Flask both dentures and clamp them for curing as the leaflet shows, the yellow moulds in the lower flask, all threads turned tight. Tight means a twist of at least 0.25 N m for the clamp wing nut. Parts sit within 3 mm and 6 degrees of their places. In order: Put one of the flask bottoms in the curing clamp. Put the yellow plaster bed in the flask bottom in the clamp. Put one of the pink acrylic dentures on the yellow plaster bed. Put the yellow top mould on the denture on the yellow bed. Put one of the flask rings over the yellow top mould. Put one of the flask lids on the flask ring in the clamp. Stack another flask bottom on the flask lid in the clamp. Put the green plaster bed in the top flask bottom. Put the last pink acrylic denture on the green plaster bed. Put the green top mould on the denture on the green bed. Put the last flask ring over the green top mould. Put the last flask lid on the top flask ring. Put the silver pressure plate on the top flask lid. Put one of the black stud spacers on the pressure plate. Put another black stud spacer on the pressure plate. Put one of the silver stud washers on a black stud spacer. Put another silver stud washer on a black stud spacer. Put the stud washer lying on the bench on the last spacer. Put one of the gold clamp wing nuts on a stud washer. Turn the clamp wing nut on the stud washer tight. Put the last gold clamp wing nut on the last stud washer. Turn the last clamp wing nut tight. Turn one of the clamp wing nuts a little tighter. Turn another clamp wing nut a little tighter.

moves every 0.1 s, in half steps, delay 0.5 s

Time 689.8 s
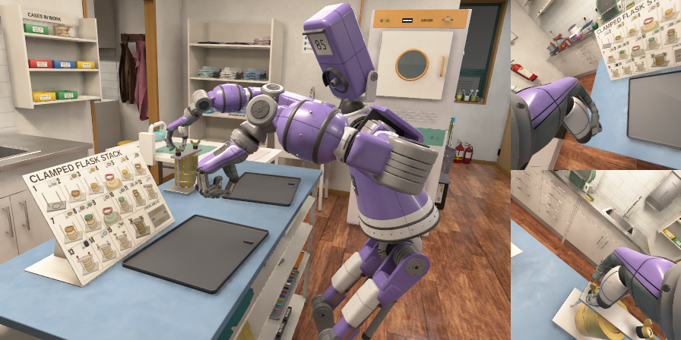C516 R422584610500600500402500519032t515523624i521571625m504571625r488571621e518530628 L482572439500600500598500522000t517461606i519449608m507457568r490459561e573540413

Rt500505500i500496500m500496500r500496500
Rt500504500i500496500m500496500r500496500
Rt500504500i500496500m500496500r500496500
Rt500504500i500496500m500495500r500496500
Rt500504500i500496500m500495500r500496500
Rt500504500i500496500m500501500r500496500
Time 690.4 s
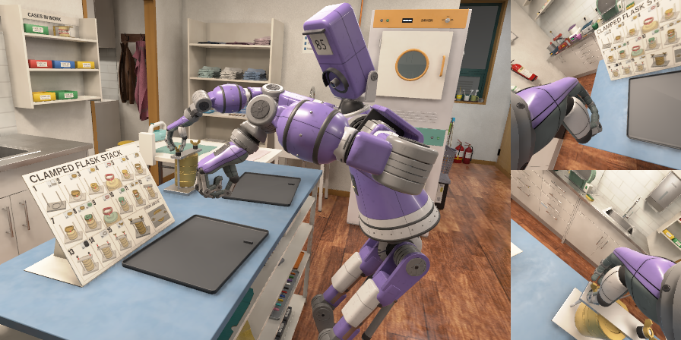C516 R422584610500600500402500519023t515529624i521566625m504566625r488567621e518530628 L482573439500600500598500522000t517461606i519449608m507457568r490459561e573540413

Rt500505500i500496500m500501500r500496500
Rt500505500i500496500r500496500
Rt500505500i500496500r500496500
Rt500500499i500495500r500496500
Ri500495500r500495500
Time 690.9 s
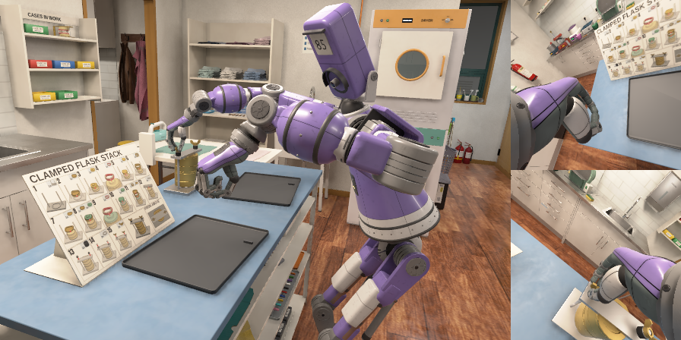C516 R422584610500600500402500519011t515535625i521560625m504561626r488560621e518530628 L482573439500600500598500522000t517461606i519449608m507457568r490459561e573540413

Rt500508498i500498499m500498499r500499500
Rt502521493i499493496m500494498r500498499
Rt503531487i499487494m500492497r500496498
Rt504532484i499484492m500491496r501495498
R497500501500508500500t504530485
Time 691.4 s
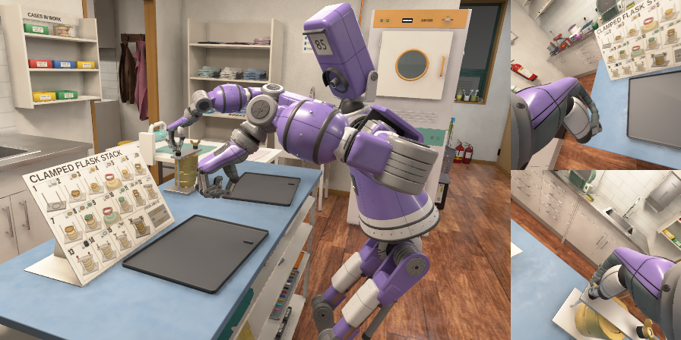C516 R422584610500600500402500519006t515538625i521555626m504563626r488555622e518530628 L482573439500600500598500522000t517461606i519449608m507457568r490459561e573540413

R496500500499522502500t504530485m501491496r501494497
R496500500499534502500i498485493
R495500502500538500500i498486494
R495500502500538500500
R496500505500538500500t507532484i500488494
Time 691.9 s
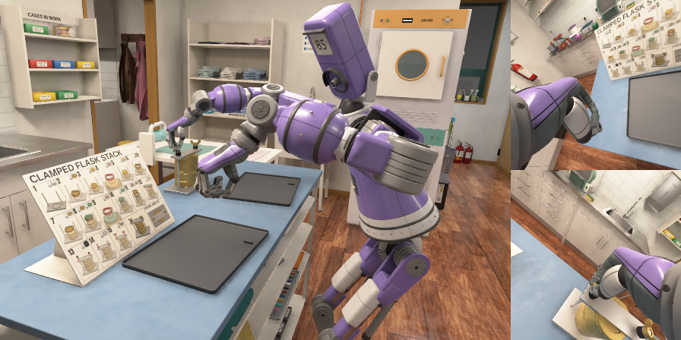C516 R422584610500600500402500520002t515541624i521554625m504561625r487555622e518530628 L482573439500600500598500522000t517461606i519449608m507457568r490459561e573540413

R496500505500538500500i500490495
R496500505500540500500
R498502506500540500500t510533484i500493497r502488495e480500458
R500502506500540500500
R500502506500540500500
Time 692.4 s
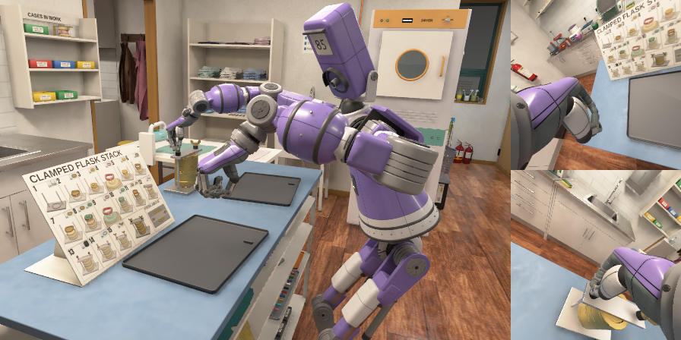C516 R421584610500600500412500548002t512539625i520551624m505562625r487559623e515529621 L482573439500600500598500522000t517461606i519449608m507457568r490459561e573540413

R500502506501540498500
R500502506501540498500t512534484r501488495
R502502507500540500500
R502502505500532500500
Rt513535483i501496498r500487494
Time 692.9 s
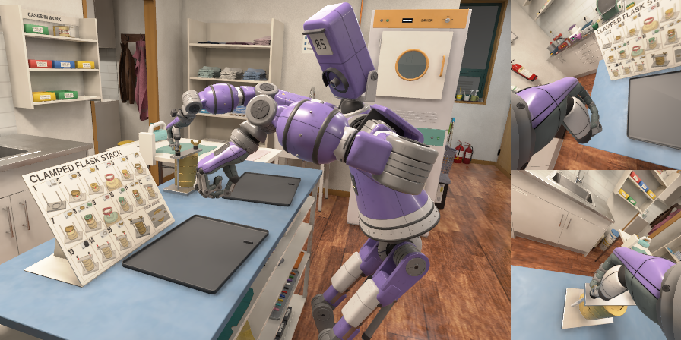C516 R420584611499600500434500575003t511539625i520550623m505562625r488561623e510530611 L482573439500600500598500522000t517461606i519449608m507457568r490459561e573540413

hold
hold
Rt508519494i499499500m499494498r500493498
Rt500499500i499500500m500499500r501500500
Ri500501500m500501500r501501500
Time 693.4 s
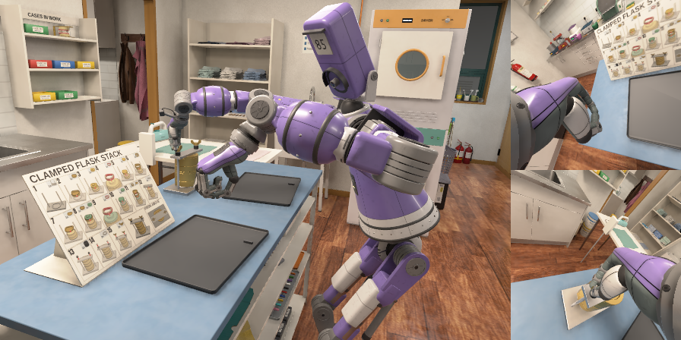C516 R419583612500600500459500591003t510538625i520549623m505563625r488563623e506536596 L482573439500600500598500522000t517461606i519449608m507457568r490459561e573540413

Rt500499500i500502500m500501500r500502500
Rt501499499i500503500m500502499r500502500
Rt500498499i500503500m500503499r500502500
Rt502490499i500511501m500509499r500505499
Rt503487500i500517502m500511500r499509499
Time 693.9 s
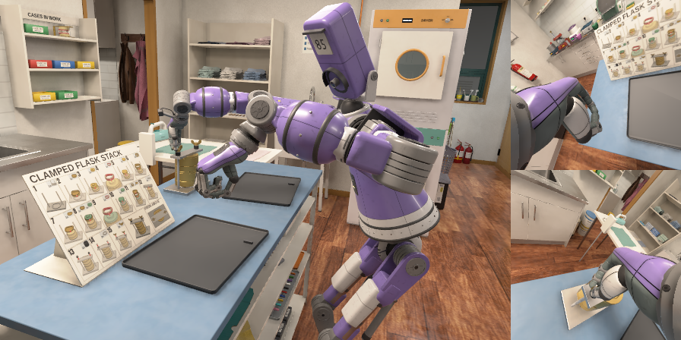C516 R419583612500600500460499592006t510535625i520549623m505565626r489565623e506536596 L482573439500600500598500522000t517461606i519449608m507457568r490459561e573540413

Rt504490500i500515502m499507500r499508499
Ri500509501m499501500r499502499
Rt502499500m499497500r500497500
Rt501500500i501502500m500496500r500496500
R500498500m500496500
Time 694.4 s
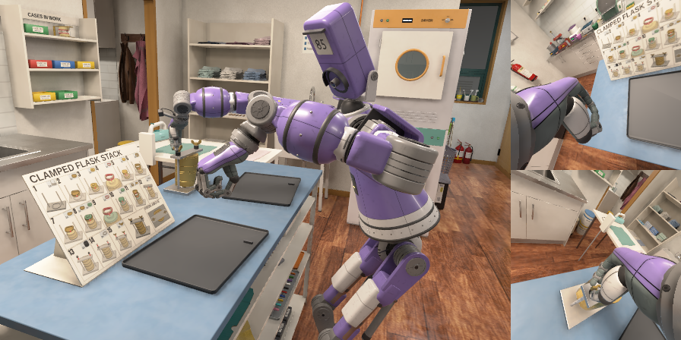C516 R420584612500600500461500592025t512527624i520560624m505573625r488571622e506536596 L482573439500600500598500522000t517461606i519449608m507457568r490459561e573540413

Rt500501500
hold
hold
R500498500
R500494500
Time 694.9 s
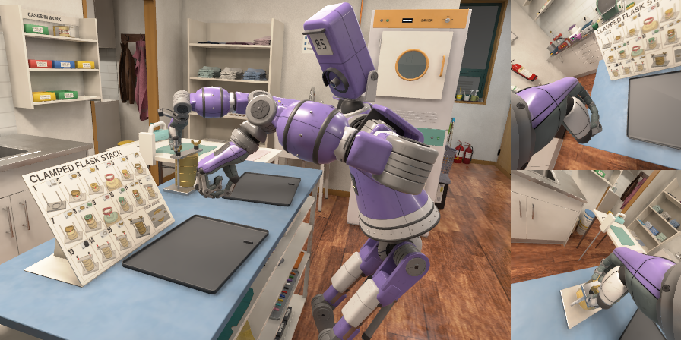C516 R420584612500600500461500592033t515523624i521570625m504572625r488572622e506536596 L482573439500600500598500522000t517461606i519449608m507457568r490459561e573540413

R501482503
R503462508
R510458523499502504500
R522476543496504509500
R530492561494504510500e541456606
R538496573493504512500
R543496579492506514500
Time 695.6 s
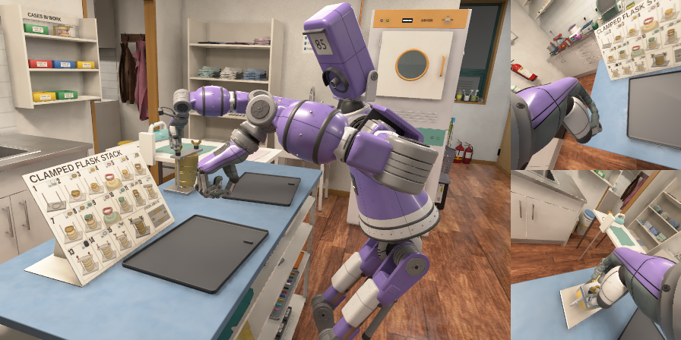C516 R420581613500600500461500592032t515523624i521570625m504571625r488571622e506534596 L482573439500600500598500522000t517461606i519449608m507457568r490459561e573540413

R546498586494508515500
R545498588494506515500
R540498580494506515500
R533498564496504511500
R520498538498502506500e532498529
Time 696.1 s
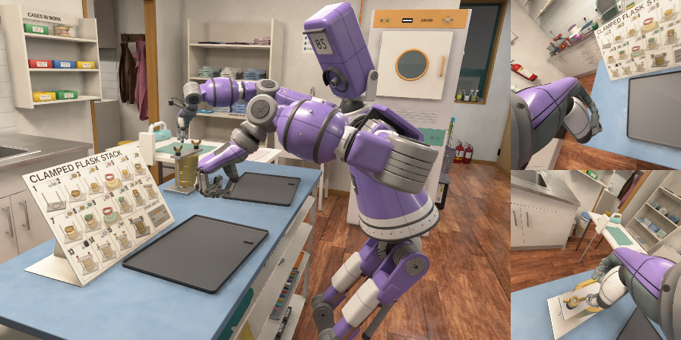C516 R427575627490599497464500593032t515523624i521570625m504571625r488571622e517524623 L482573439500600500598500522000t517461606i519449608m507457568r490459561e573540413

R506500513
R500500500
hold
hold
R487512499500504500500
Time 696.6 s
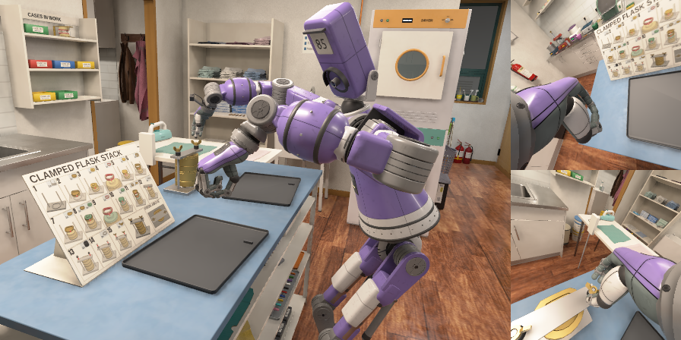C516 R437575648477597493469500595032t515523624i521570625m504571625r488571622e531524641 L482572439500600500598500522000t517461606i519449608m507457568r490459561e573540413

R473528498500508500500
R475536499
R487536499
R497524501
hold
